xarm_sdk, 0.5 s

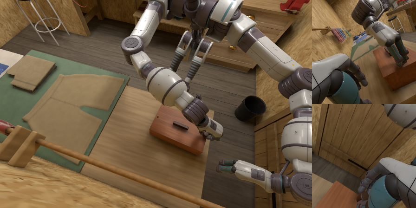R 615 446 933, 0 0 -100, -23 97 0, 17, tips 22 37 153, 33 74 155, 9 74 155. L 728 590 978, 7 -25 -97, -31 92 -26, 35, tips 21 -30 154, 30 -85 155, 6 -86 155. Camera 974 356 1690, -40 -27 -88, -59 81 2
right.set_servo_cartesian([614.9, 445.6, 933.2, -179.8, 0.1, -166.8])
right.set_gripper_position(122)
right.move_thumb(22.2, 36.9, 153.2)
right.move_index(33.3, 74.4, 154.7)
right.move_middle(9.0, 74.4, 154.7)
left.set_servo_cartesian([727.6, 589.8, 978.4, -165.0, -0.8, -161.7])
left.set_gripper_position(250)
left.move_thumb(21.1, -30.2, 153.7)
left.move_index(30.1, -85.2, 154.9)
left.move_middle(5.7, -85.9, 155.0)

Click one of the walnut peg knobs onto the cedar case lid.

right.set_servo_cartesian([615.0, 445.6, 929.0, -179.8, 0.1, -166.8])
right.set_gripper_position(6)
right.move_thumb(24.2, 58.9, 147.2)
right.move_index(32.3, 63.4, 151.7)
right.move_middle(8.0, 65.4, 150.7)
left.set_gripper_position(249)
left.move_thumb(21.0, -30.3, 153.7)
left.move_index(29.9, -85.6, 155.0)
left.move_middle(5.8, -86.1, 154.6)
